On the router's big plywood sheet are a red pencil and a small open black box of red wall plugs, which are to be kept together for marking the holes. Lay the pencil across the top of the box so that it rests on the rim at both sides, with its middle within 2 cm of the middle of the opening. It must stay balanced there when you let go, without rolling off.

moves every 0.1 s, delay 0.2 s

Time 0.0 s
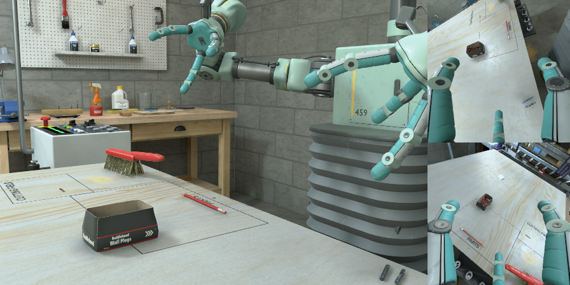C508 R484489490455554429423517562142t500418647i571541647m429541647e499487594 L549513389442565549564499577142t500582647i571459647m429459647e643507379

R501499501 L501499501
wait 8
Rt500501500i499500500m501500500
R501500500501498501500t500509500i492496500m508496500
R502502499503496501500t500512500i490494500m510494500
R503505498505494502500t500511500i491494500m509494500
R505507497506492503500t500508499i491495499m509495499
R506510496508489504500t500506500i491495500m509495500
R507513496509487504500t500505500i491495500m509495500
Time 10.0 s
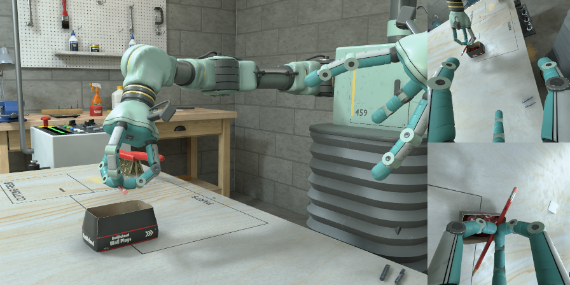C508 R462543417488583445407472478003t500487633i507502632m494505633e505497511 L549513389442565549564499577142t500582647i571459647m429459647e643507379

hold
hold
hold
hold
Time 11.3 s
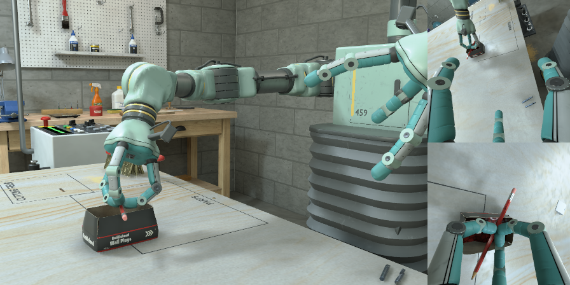C508 R463552417488583445407472478003t500487633i507502632m494505633e505502511 L549513389442565549564499577142t500582647i571459647m429459647e643507379

Rm502494496
Ri496500498
Rt500504498i495499497m504495496
R502499502t500503498i497500498m503496497
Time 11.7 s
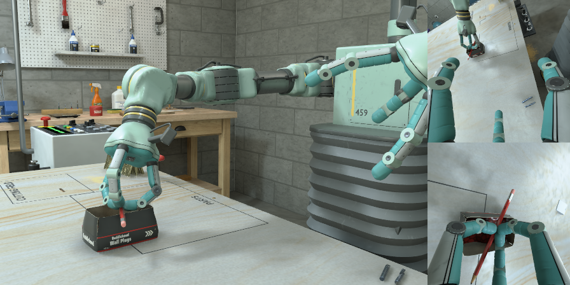C508 R463553417488583445407472478003t500487633i507502632m495505633e505503511 L549513389442565549564499577142t500582647i571459647m429459647e643507379

R502498502t500499499i502503500m497499499
R502497502t500495500i508506501m491503500
R501496502t500494500i509507501m489504500
hold
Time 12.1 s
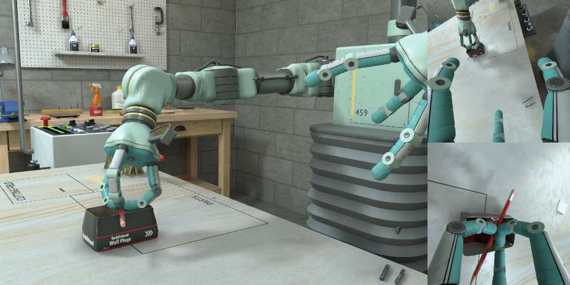C508 R463553417488583445407472478003t500487632i507502631m494506632e505503511 L549513389442565549564499577142t500582647i571459647m429459647e643507379

R501496502
R502493502
R502488502
R502479503500501502500
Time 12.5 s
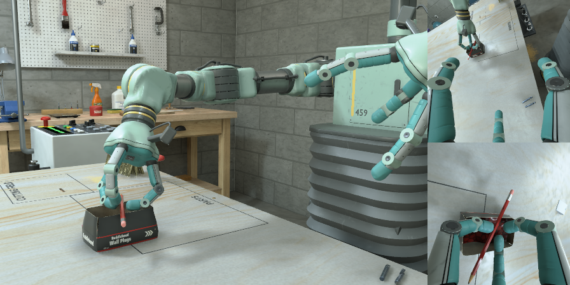C508 R462552417488583445407472478021t500481632i516509632m484509632e505503511 L549513389442565549564499577142t500582647i571459647m429459647e643507379

R502470504500502505500
R506461507500503510500
R511455512499504515500
R517451519499505518500
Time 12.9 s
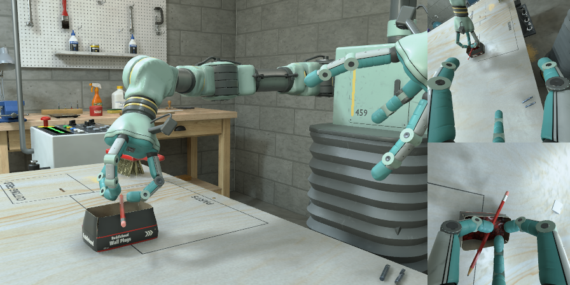C508 R463547417486583445407470479022t500481632i516509632m484510632e505499512 L549513389442565549564499577142t500582647i571459647m429459647e643507379

R522452525498506520500
R525457528499506518500
R523467526499504514500
R518477520499503509500
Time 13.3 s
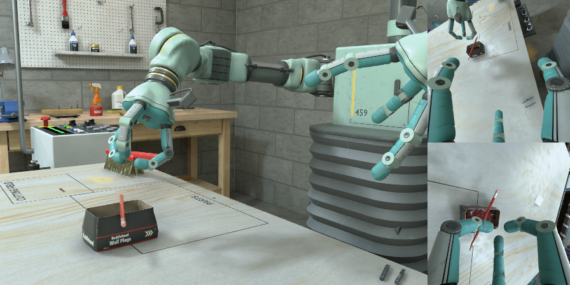C508 R466532421468578446413453484022t500481632i516509632m484510632e500489523 L549513389442565549564499577142t500582647i571459647m429459647e643507379

R510488512
R505495506500501502500
hold
hold
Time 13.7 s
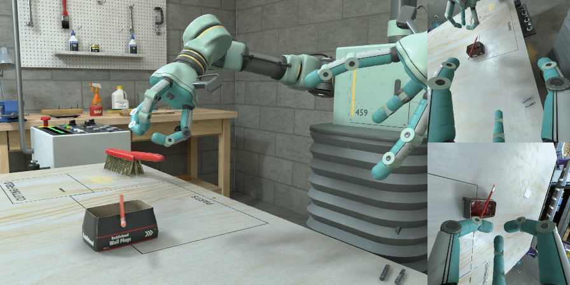C508 R472523428455572447420442488022t500481632i516509632m484510632e498480530 L549513389442565549564499577142t500582647i571459647m429459647e643507379

hold
hold
hold
R500498501
R499498501
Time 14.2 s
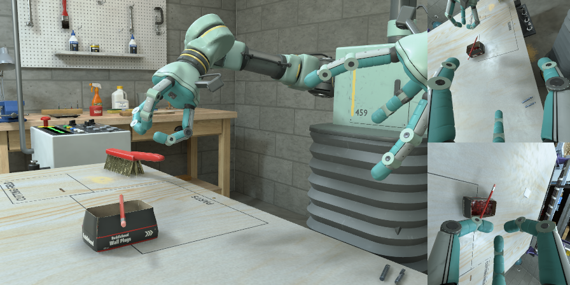C508 R473523428455572447420441488022t500481632i516509632m484510632e498480530 L549513389442565549564499577142t500582647i571459647m429459647e643507379

hold
hold
hold
hold
hold
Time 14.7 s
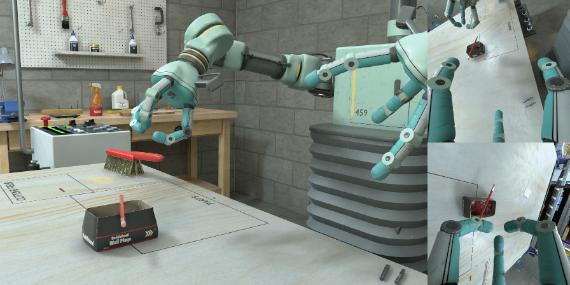C508 R472523428455572447420441488022t500481632i516509632m484510632e498480530 L549513389442565549564499577142t500582647i571459647m429459647e643507379

hold
hold
hold
hold
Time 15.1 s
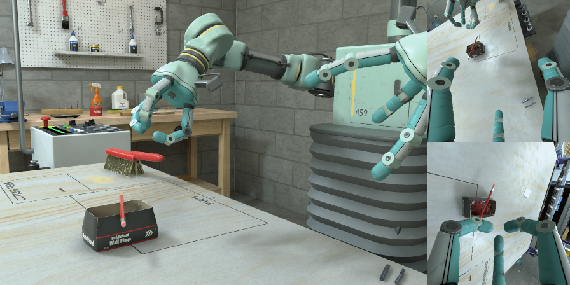C508 R472523428455572447420441488022t500481632i516509632m484510632e498480530 L549513389442565549564499577142t500582647i571459647m429459647e643507379

hold
hold
hold
hold
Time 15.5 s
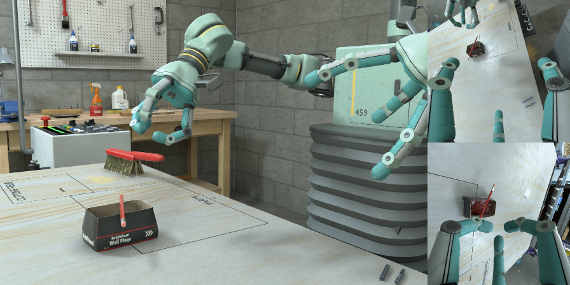C508 R472523428455572447420441488022t500481632i516509632m484510632e498480530 L549513389442565549564499577142t500582647i571459647m429459647e643507379

done
